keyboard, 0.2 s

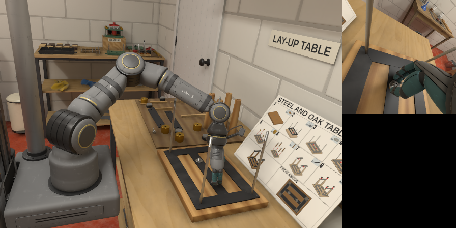R 199 519 696, 16 95 25, -21 28 -94, 18, tips 11 24 104, 20 54 105, 6 54 105. Base. Camera 571, 4 40 92, 100 -9 0

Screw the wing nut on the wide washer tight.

> a1 e12 x3 thumb 1 0 0
